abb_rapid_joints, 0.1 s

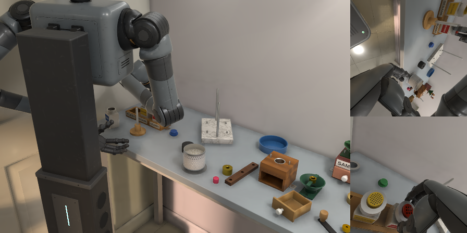R joints 4 13 -48 102 -26 -93 86, 461 -88 108, 0 0 -100, 79 -61 0, 45, tips 17 11 124, 26 74 125, 6 73 125, -14 43 56. L joints -57 30 -41 123 96 -31 42, 100 -67 143, 20 -91 35, -35 27 90, 96, tips 17 13 122, 29 -106 123, 6 -107 125, -18 -107 121. Torso joints 867. Base. Camera -967 -680 818, 84 30 -45, 34 -94 0
T_ROB_R: MoveAbsJ [3.8,12.8,-48.2,102.5,-25.7,-93.1,85.8], vmax, fine, tool0;
T_ROB_R: g_MoveTo 45.2;
T_ROB_R: Set_thumb [17.3,11.4,123.7];
T_ROB_R: Set_index [26.0,73.7,125.2];
T_ROB_R: Set_middle [5.6,72.5,124.7];
T_ROB_R: Set_ring [-13.6,43.0,56.1];
T_ROB_L: MoveAbsJ [-57.2,29.6,-41.1,123.3,95.6,-30.6,42.0], vmax, fine, tool0;
T_ROB_L: g_MoveTo 96.0;
T_ROB_L: Set_thumb [16.9,12.7,121.9];
T_ROB_L: Set_index [29.1,-106.0,123.5];
T_ROB_L: Set_middle [5.6,-106.9,124.6];
T_ROB_L: Set_ring [-18.0,-107.0,121.0];
Set_torso [866.8];
Set_base [0.0,0.0,0.0];

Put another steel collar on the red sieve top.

T_ROB_R: MoveAbsJ [3.3,17.9,-49.2,107.1,-22.0,-87.8,78.5], vmax, fine, tool0;
T_ROB_R: g_MoveTo 47.5;
T_ROB_R: Set_thumb [17.3,10.0,123.7];
T_ROB_R: Set_index [25.9,75.7,125.2];
T_ROB_R: Set_middle [5.6,74.4,124.7];
T_ROB_R: Set_ring [-13.5,43.0,56.1];
T_ROB_L: MoveAbsJ [-57.2,29.6,-41.3,123.3,95.4,-30.5,42.1], vmax, fine, tool0;
